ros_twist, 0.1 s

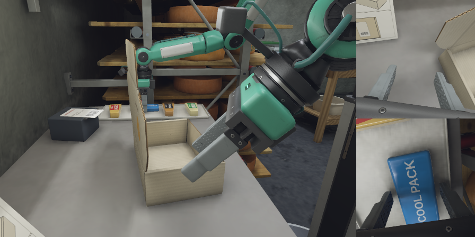R 537 -484 24, -1 -1 -100, -17 -99 1, 73. L 557 229 180, 58 -31 -75, -48 -88 -1, 60. Base. Camera 656 484 337, -25 -90 -36, -97 26 1

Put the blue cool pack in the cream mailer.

right_twist: {linear: {x: -0.002, y: 0.003, z: 0.001}, angular: {x: 0.03, y: -0.02, z: 0.00}}
right_gripper: {position: 0.070}
left_twist: {linear: {x: 0.000, y: 0.000, z: 0.000}, angular: {x: 0.00, y: 0.00, z: 0.00}}
left_gripper: {position: 0.060}
cmd_vel: {linear: {x: 0.000, y: 0.000}, angular: {z: 0.00}}
